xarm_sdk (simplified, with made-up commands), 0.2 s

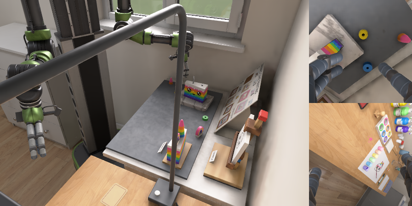R 564 -387 296, 62 -19 -76, 77 -1 64, 126, tips 0 -75 146, 12 74 147, -12 74 147. L 228 485 157, 6 4 -100, -94 34 -5, 58, tips 0 38 146, 12 -37 147, -12 -37 147. Base. Camera 1164 -356 835, -67 45 -59, 56 83 0
right.set_servo_cartesian([563.8, -386.5, 296.5, 139.9, 7.8, 82.6])
right.set_gripper_position(850)
right.move_thumb(0.0, -74.9, 145.6)
right.move_index(11.5, 73.7, 146.7)
right.move_middle(-11.5, 73.7, 146.7)
left.set_servo_cartesian([227.9, 485.3, 157.2, -177.4, 3.4, -109.9])
left.set_gripper_position(392)
left.move_thumb(0.0, 38.3, 145.6)
left.move_index(11.5, -36.9, 146.8)
left.move_middle(-11.5, -37.1, 146.9)
base.move(0.0, 0.0, 0.0)

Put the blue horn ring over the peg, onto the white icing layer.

right.set_servo_cartesian([564.9, -386.6, 296.0, 140.0, 7.8, 82.6])
right.move_index(11.5, 73.6, 146.8)
right.move_middle(-11.5, 73.6, 146.8)
left.set_servo_cartesian([223.3, 530.1, 106.6, -178.3, 2.1, -109.9])
left.set_gripper_position(391)
left.move_thumb(0.0, 38.2, 145.6)
left.move_index(11.5, -36.6, 146.9)
left.move_middle(-11.5, -37.0, 146.9)
